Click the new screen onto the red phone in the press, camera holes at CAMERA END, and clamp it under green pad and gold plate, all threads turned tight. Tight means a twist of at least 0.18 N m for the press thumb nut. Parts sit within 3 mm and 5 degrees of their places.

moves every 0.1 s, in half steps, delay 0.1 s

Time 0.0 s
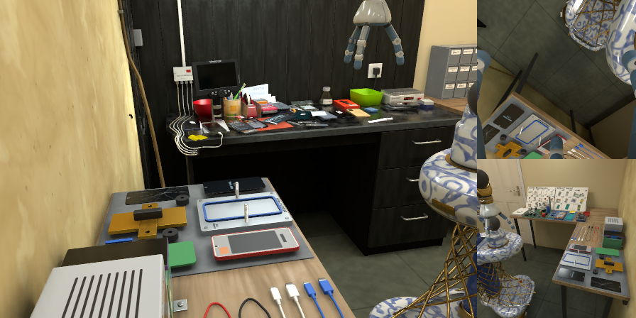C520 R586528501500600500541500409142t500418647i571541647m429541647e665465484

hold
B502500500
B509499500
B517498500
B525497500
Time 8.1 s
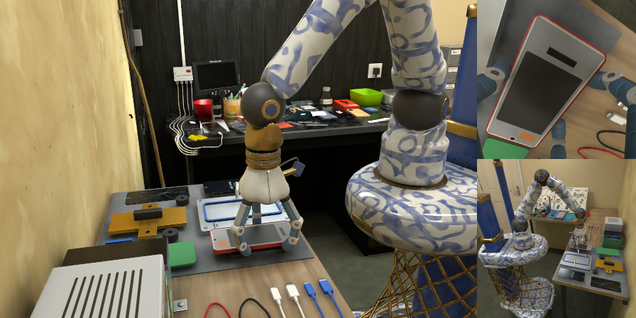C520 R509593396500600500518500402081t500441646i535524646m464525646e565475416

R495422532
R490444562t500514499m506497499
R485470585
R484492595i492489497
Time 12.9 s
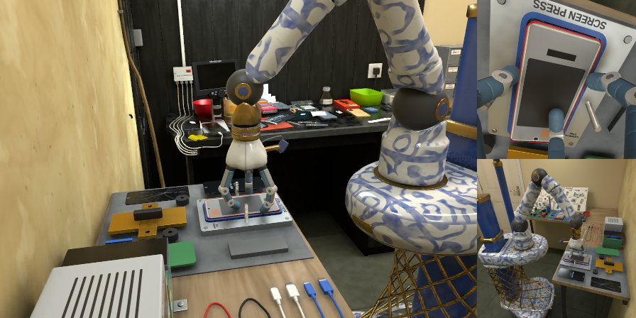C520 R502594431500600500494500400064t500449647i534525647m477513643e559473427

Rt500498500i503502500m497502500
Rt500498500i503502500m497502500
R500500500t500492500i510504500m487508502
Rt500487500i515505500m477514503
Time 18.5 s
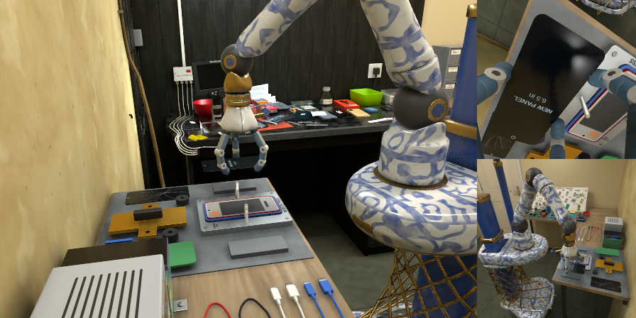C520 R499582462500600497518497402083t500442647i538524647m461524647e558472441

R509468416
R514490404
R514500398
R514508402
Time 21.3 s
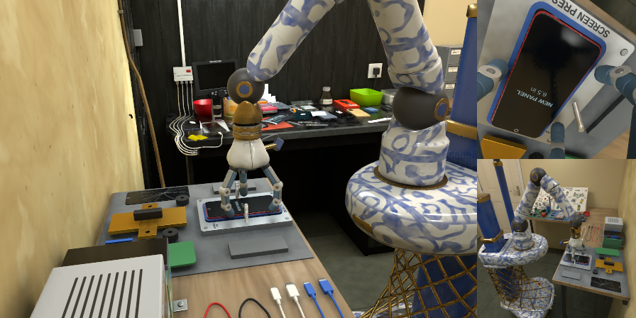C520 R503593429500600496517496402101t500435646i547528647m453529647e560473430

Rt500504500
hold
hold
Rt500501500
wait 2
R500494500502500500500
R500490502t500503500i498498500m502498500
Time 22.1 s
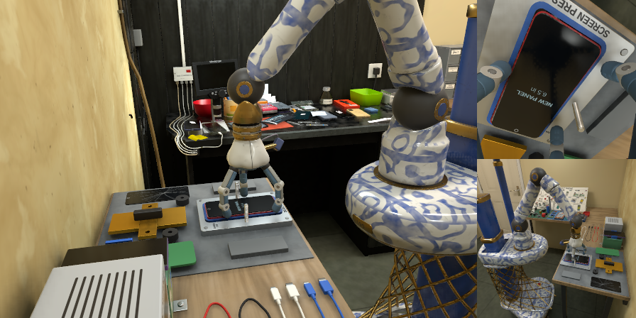C520 R503593429500600496517496402105t500439646i552530647m448530647e560473430

R500494502502500500500t500509500i493496500m507495500
R498498504502500500500t500512500i490494500m510494500
R498500504502500500500t500510500i490494500m510494500
R500500504502500500500t500506500i490494500m510494500
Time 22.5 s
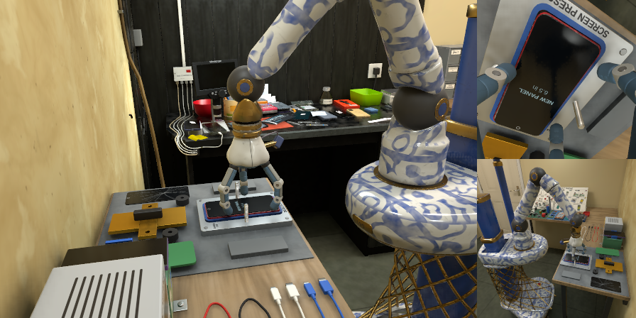C520 R503592429500600498517498402091t500447646i547527647m453527647e560472430

R500500502502500500500t500504500i490494500m510494500
R500500502502500500500t500505500i496498500m504498500
Rt500510500i496498500m504498500
R500500502t500505500i497498500m503498500
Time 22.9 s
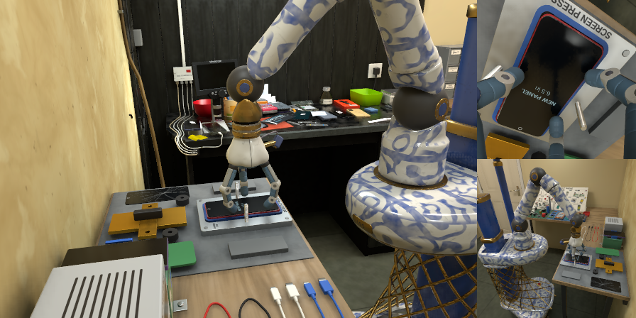C520 R503592430500600499517499402072t500453646i537521647m463521647e560472429

R500500504t500505500
R498500504t500503499i495497499m505497499
R498502502t500511497i487492496m513493496e500502492
R500504502t500502500i497499500m503499500
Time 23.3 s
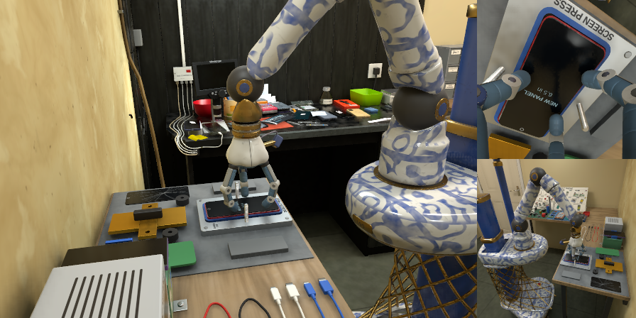C520 R502592430500600500517500402061t500461646i533519647m467519647e560472429

R502508500t500499501i503502501m497502501
R500512502
R500514500
R500520500t500497501
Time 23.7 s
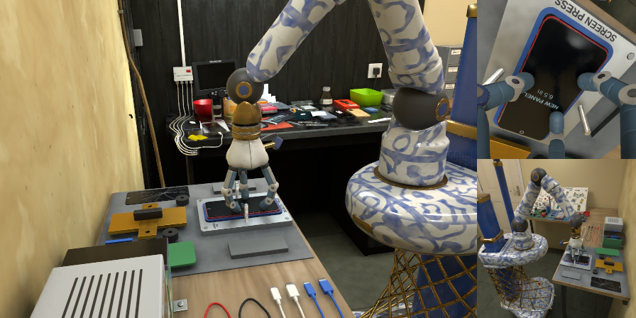C520 R503593431500600500517500402053t500464646i529517646m471517646e560473428

R500526500i504502501m495502501
R500530500t500496502i505502502m494503502
Ri505502502m493503502
Rt500495502i506502502
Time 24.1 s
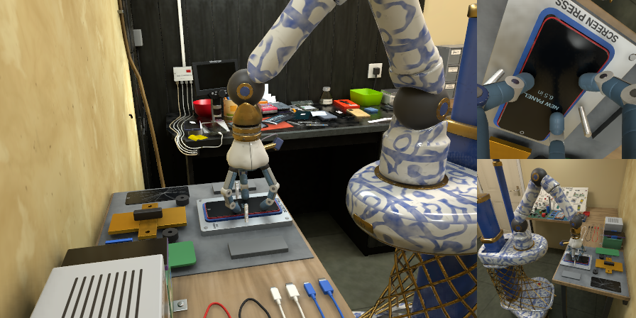C520 R503594431500600500517500402054t500465645i530518645m471518645e559473428

R500530498t500494503i506502503m492503503
Ri507503503m491503503
R500526500t500490503i510504503m488505503
R500508500t500483502i516508503m481509502
R500482498t500474501i524512502m474513501
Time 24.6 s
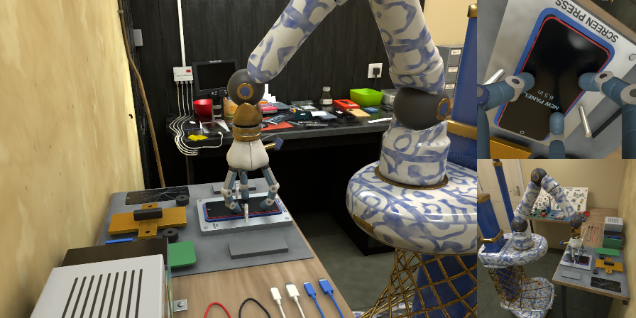C520 R503593431500600501517501401054t500465646i530518645m470518645e559473428

R498444498t500469498i529516499m470517498
R492416492t500483498i518510498m483510498
R471434467t500495499i506504498m495504499
R448466442500498500500i498500500m503499501
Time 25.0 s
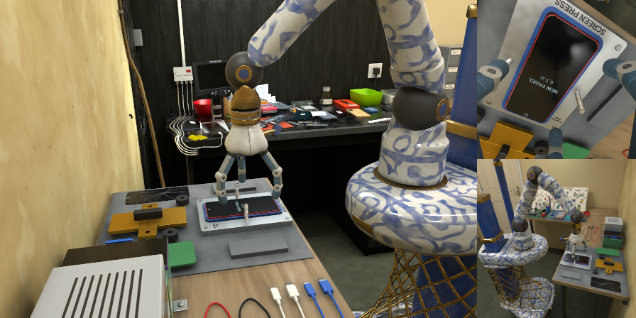C520 R502583430500600500517500402117t500434646i558532647m441533646e565470431

R437492429t500503501i496499500m505498501
R435504425500498500500
R435510425500498500500e452544452
R433512425e452550452
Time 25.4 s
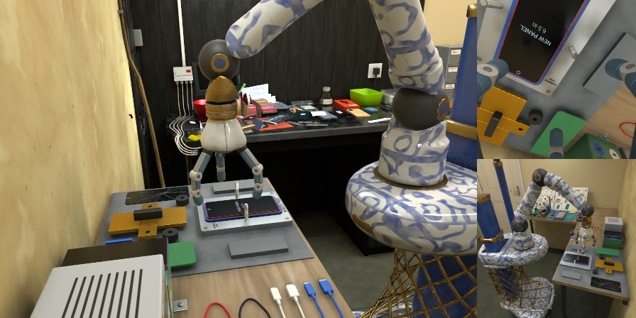C520 R489579416500600500518500402112t500436647i556532646m444532647e558475424

R433510425498496502500e452552458
R435510425
R435510427
R437510429500498502500
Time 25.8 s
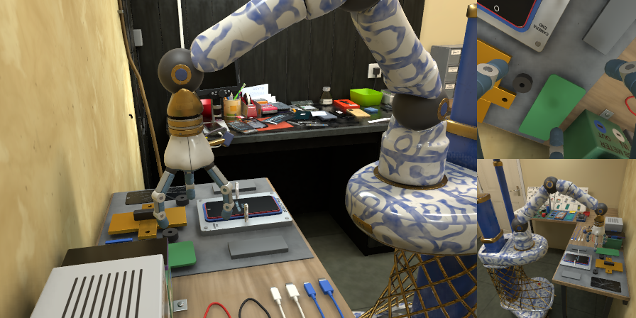C520 R474581400501600500520500402111t500436647i555532646m445532647e547487414

R448508442
R464506459498498502500
R481502479
hold
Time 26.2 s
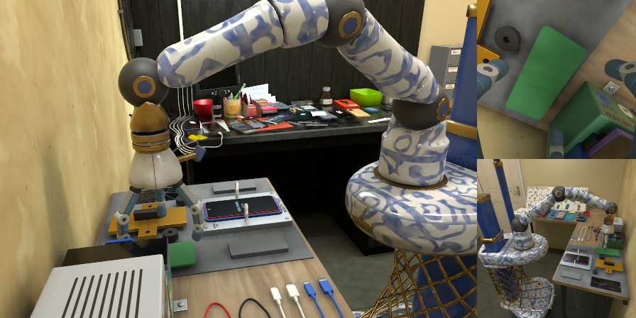C520 R463583387500600501522501402111t500436647i555532646m445532647e538500409

hold
R500500500
R500504500m499500500
R498524500
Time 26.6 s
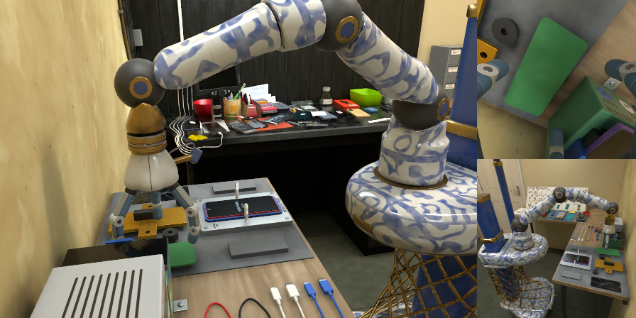C520 R462583386500600500522500402111t500436647i555532646m445532647e538501409

R496544502
R494550502
R496548500
R498540500
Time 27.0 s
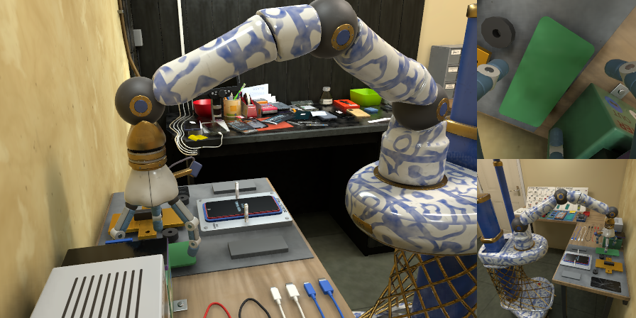C520 R461591386500600500522500402112t500436647i555532646m444532647e536504408

R500534500
R500520500
hold
hold
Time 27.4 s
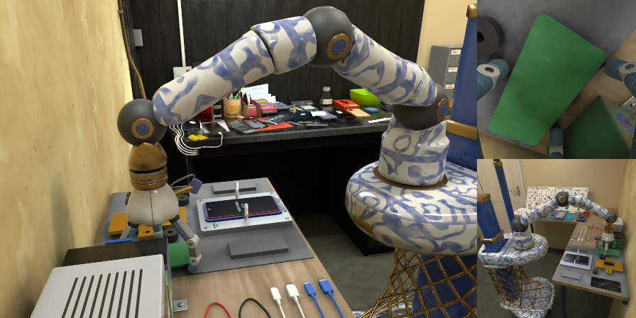C520 R461598386500600500522500402112t500436647i555532646m444532647e534507408

hold
Rt500505500i494496500m505498500
Rt500511500i490494500m510495500
Rt500511500i489493500m511494500
Rt500508500i489494500m510494500
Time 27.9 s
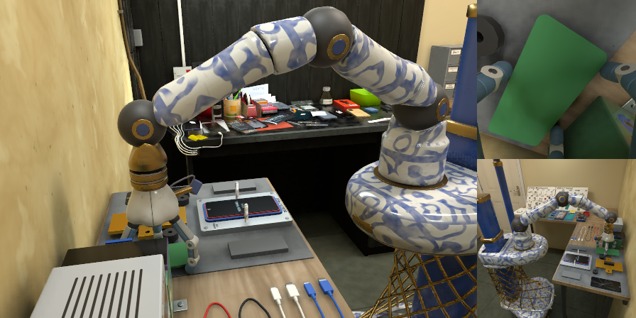C520 R461598386500600500522500402099t500443647i549529646m450529647e534507408

Rt500494500i489493501m499500500
Ri489493500
Ri490493500
Rt500506500i499498500m506497500
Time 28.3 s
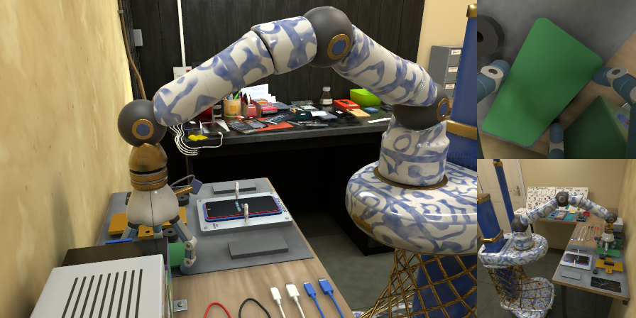C520 R461598386500600500522500402095t500438647i542526647m452528647e534507408

Rt500510500i499498500m509495500
hold
Rt500510500i495495499m507496499
hold
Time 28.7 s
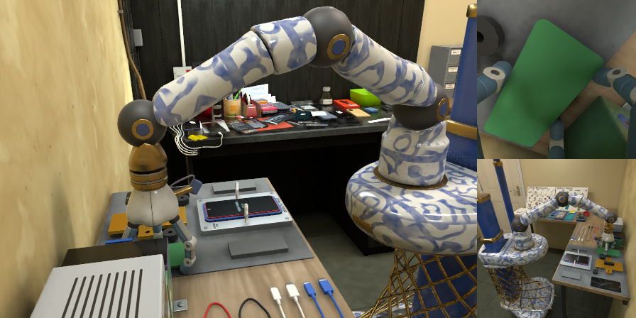C520 R461598386500600500522500402088t500441647i542527647m459524647e534507408

hold
hold
R500474500
R500446500
R502420502
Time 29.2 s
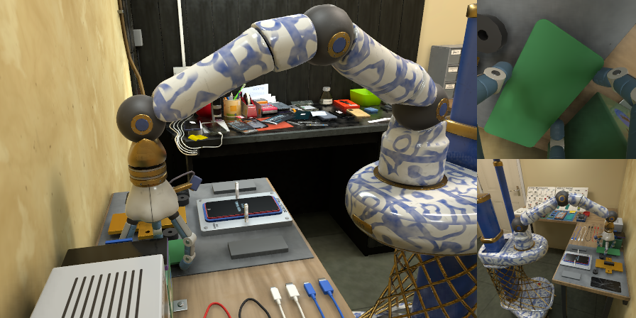C520 R461594386500600500522500402087t500441647i542527647m460524646e535506408

R506408506e520466507
R527422529
R552450550m502497500
R565476567
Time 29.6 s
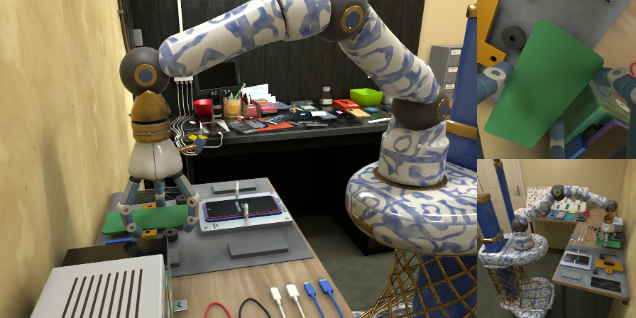C520 R464579389499600500522500402087t500441647i542527647m460524646e540497410

R571492573
R575498575
R575500575
R575500577
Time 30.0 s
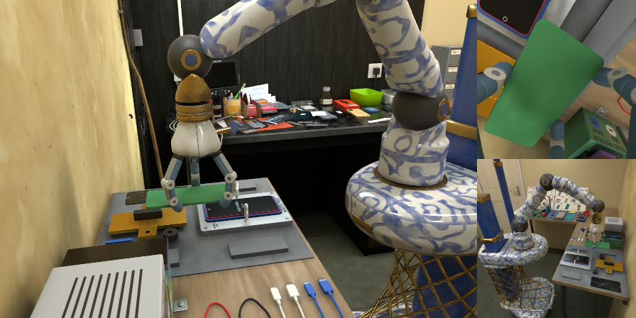C520 R481576406499600499522499402088t500441647i542527647m460524646e553481418

R575500577e553458536
R575500575
R571508571
R554536558
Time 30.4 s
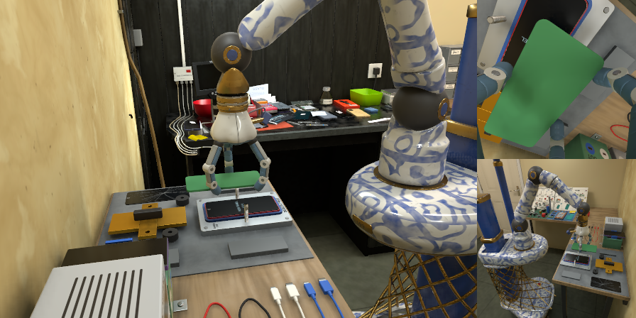C520 R498576422499600499522499402088t500441647i542527647m460524646e565471428

R535564537
R517570519
R506556506
R500530500
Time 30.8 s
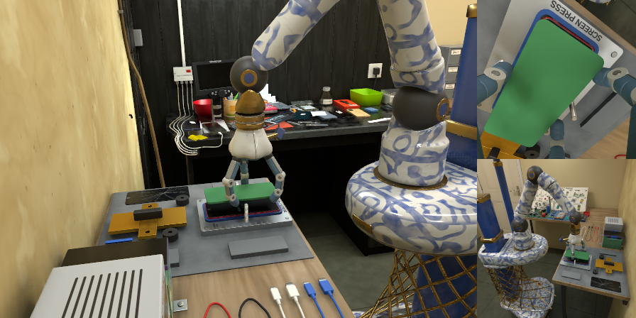C520 R504589429500600500522500402088t500441647i542527647m460524646e565470430

R500510500
hold
hold
R500508500t500507500i496494499m501497500
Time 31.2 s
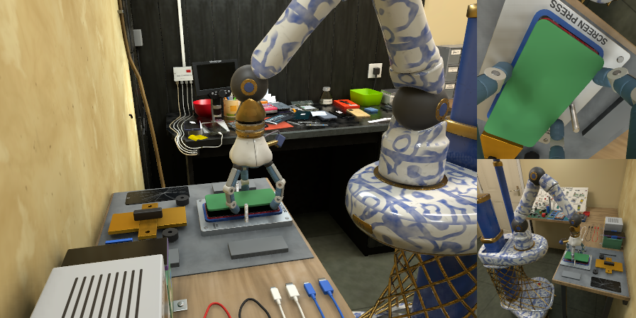C520 R504592429500600500522500402088t500441647i542527647m460524646e562472429

R500516500t500506500i497494499m500498500
R500512500i497494500
Ri498495500m500498500
R502500502t500505500
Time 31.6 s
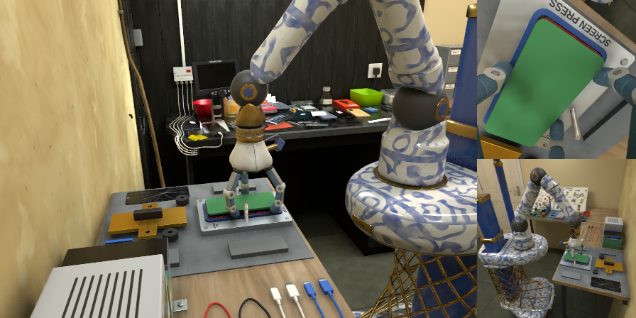C520 R504594429500600500522500402088t500441646i542527646m459524646e561473428

Rm499499500
R500500500t500504500i498496500
Rt500501500i499499500m500499500
Rt500499500i501500500m499500500
Rt500499500i501501500m499501500
Rt500498500i502501500m498501500
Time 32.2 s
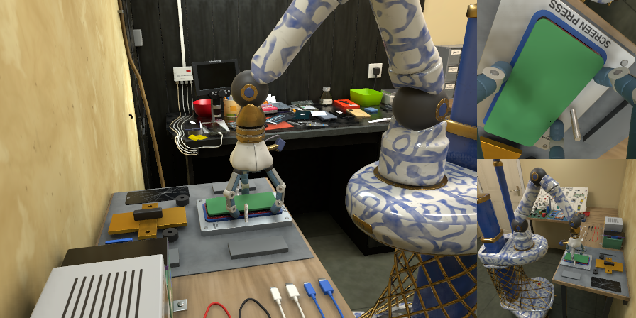C520 R505594429500600500522500402090t500440646i543528647m459524646e561473429

Rt500498500i503501500m497502500
Rt500495500i507503500m493504500
Ri509504500m489506500
Rt500499500i508503500
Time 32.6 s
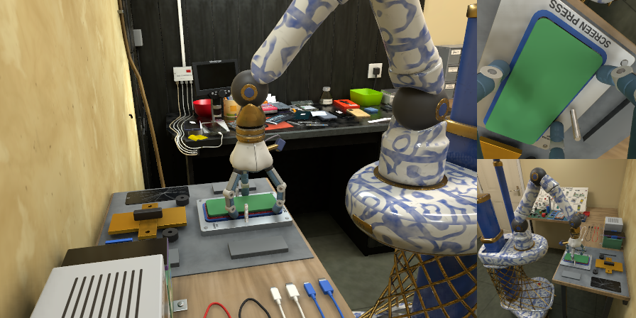C520 R505594429500600500522500402099t500436646i547530647m454527647e561473429

Rt500502500i505501500m494503500
Rt500503500
hold
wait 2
R500474500
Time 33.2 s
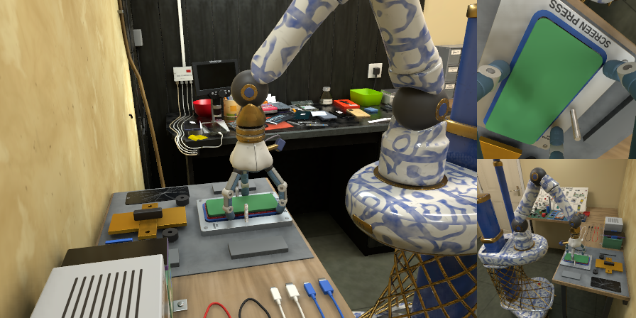C520 R505594429500600500522500402108t500438646i554531647m447531647e561473429

R496446500t500503500i498499500m502498500
R484428497t500509500i493496500m507496500
R464428495t500512500i490494500m510494500
R432456491t500510500i490494500m510494500
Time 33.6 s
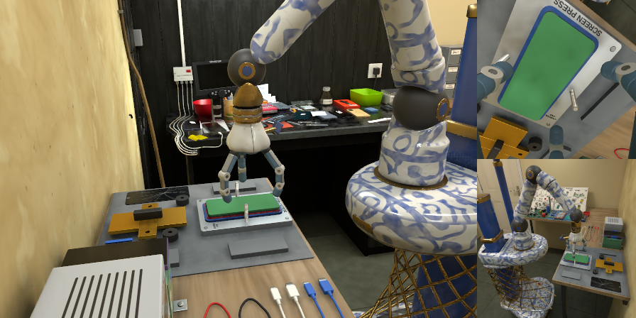C520 R503584429500600500522500402103t500441646i552530647m448530647e566470431

R406490486500502500500t500506500i490494500m510494500e437538467
R395510484t500504500i490494500m510494500
R395512484500502500500t500504500i490494500m510494500
R394512488t500507500i490494500m510494500
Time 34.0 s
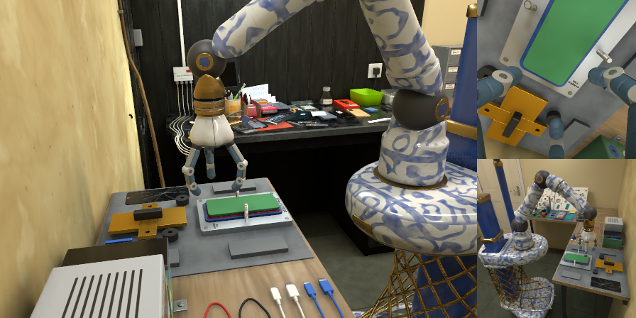C520 R482579426501600500521500402075t500452646i538522647m462522647e555476426

R394514486500502502500t500512500i489494500m511494500
R394512486t500512500i491495500m506497500
R400512486498502502500t500512500i495497500m505497500
R418510489498502502500t500501500i497498499m503498499
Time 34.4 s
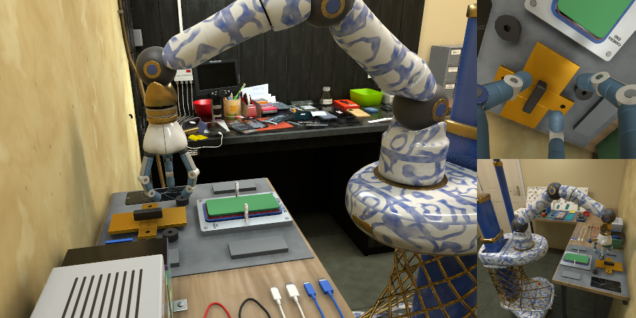C520 R462581424501600501520501402053t500462646i528517647m472516647e538491424

R438508494t500501500i496498499m505497499
R466504497t500504500i499499500m502499500
Rt500504500i498499500m502499500
Ri498499500
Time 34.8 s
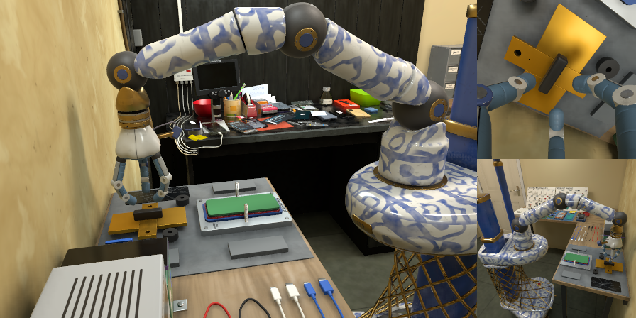C520 R448583422501600500519500402043t500468646i524514646m476514646e528504425

Rt500502500i501500500m499500500
R500504500
R500518500500502500500
R500534502
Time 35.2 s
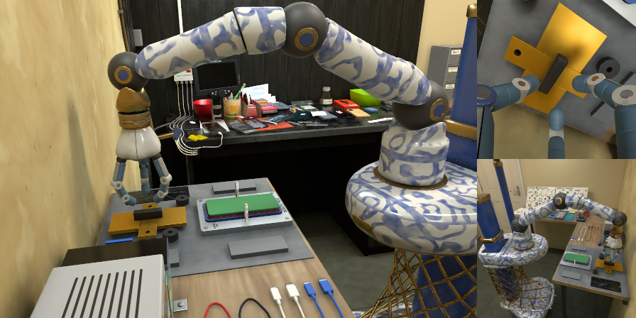C520 R448584422500600500519500402042t500471646i525514646m475514646e528504425

R500538502500502500500
R500534502
R500530500
R500528500e496512490
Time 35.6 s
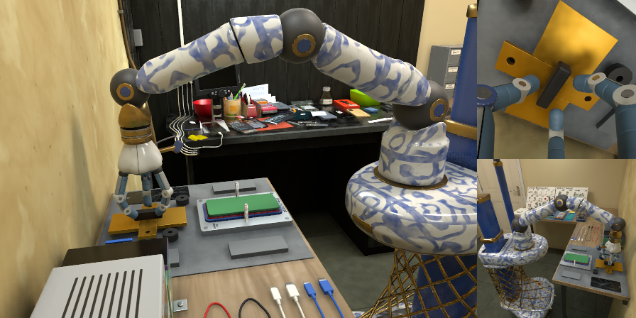C520 R448591422500600500517500402042t500471646i525514646m475514646e526507425

R500518500
hold
hold
R500484500
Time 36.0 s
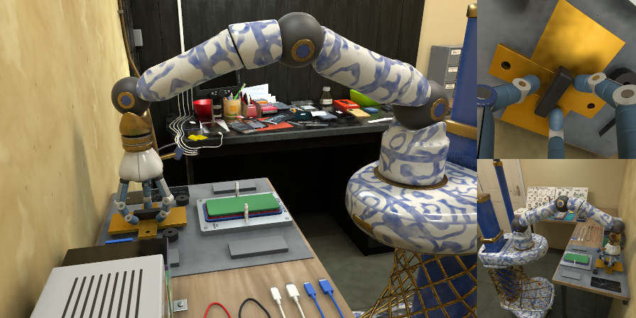C520 R448594422500600500517500402042t500471646i525514646m475514646e526509424

R500464500
R500444502
R500438502
R500462500
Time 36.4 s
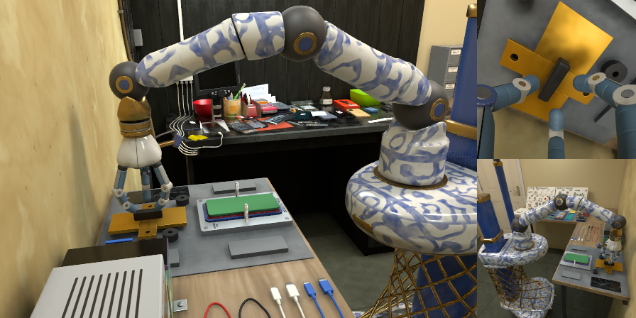C520 R448586422500600500517500402042t500471646i525514646m475514646e527506424

R500490498
R498504500
hold
R500500500
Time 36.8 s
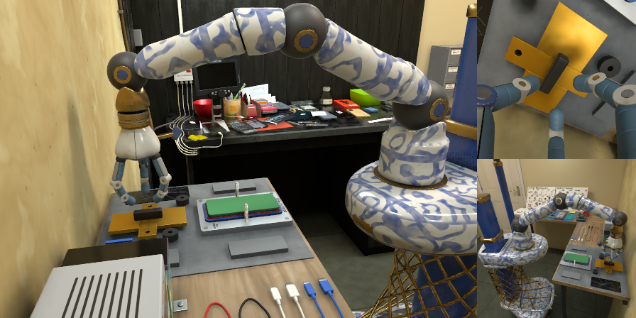C520 R448583422500600500517500402042t500471646i525514646m475514646e527505425

hold
R500502500
R502516500
R502532500
R500538500
R500534502
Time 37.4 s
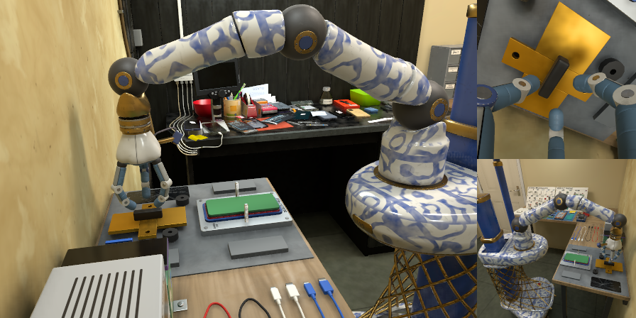C520 R448587422500600500517500402042t500471646i525514646m475514646e527506425

R500532500
R502528500
R500516500
R500504500
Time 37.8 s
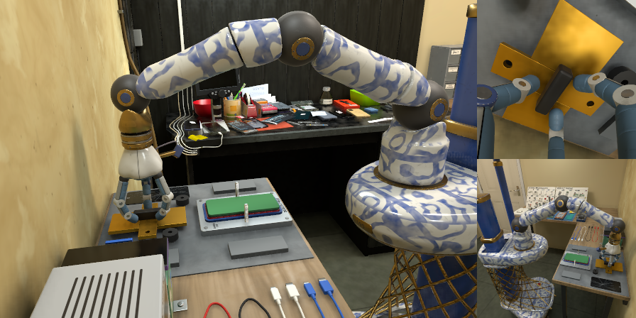C520 R448593422500600500517500402042t500471646i525514646m475514646e526508424

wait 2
Rt500505500i495498500m504498500
Rt500511500i491495500m509495500
Rt500512500i490494500m510495500
Rt500510500i490494500m510495500
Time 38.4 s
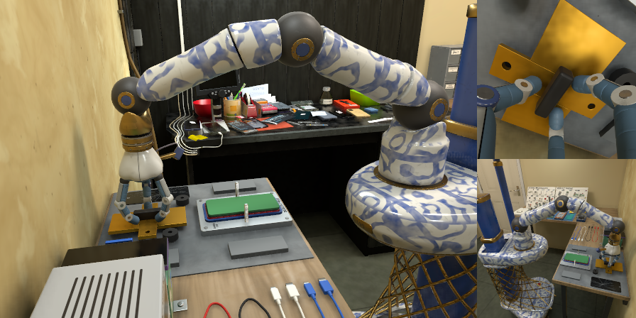C520 R448594422500600500517500402035t500475646i522513647m477513646e526508424

Rt500503499i495497498m505498498
Rt500505497i493496496m506496496
Rt500506496i494495495m505495496
Rt500512496i491493496m508493496
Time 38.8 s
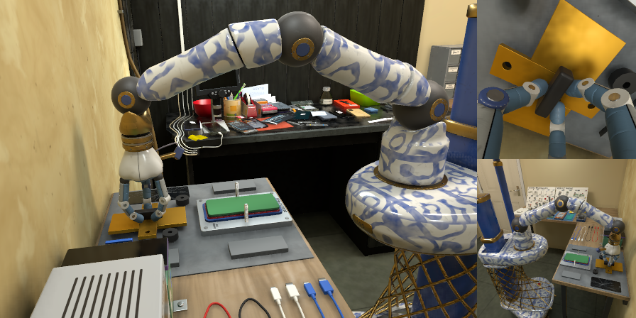C520 R448594422500600500517500402020t500481647i514510646m486510646e526508424

Rt500512496i492492497m507492497
Rt500513495i493492496m508492496
Ri493491496m507491496
R500488500i494491495
